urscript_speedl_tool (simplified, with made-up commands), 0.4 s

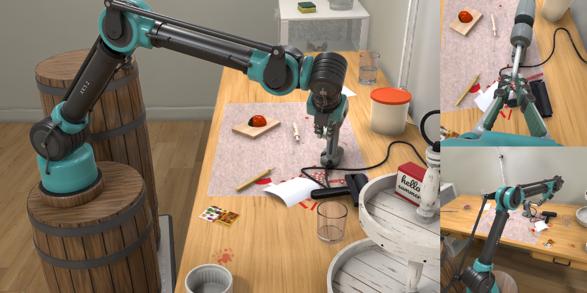R 243 577 1120, 12 83 55, 91 13 -39, 11. Camera 733, -2 47 88, 100 5 0

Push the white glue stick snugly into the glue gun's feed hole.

speedl(in_tool([0.000, -0.001, -0.001, 0.01, 0.00, 0.01]), a=5)
rq_move(207)
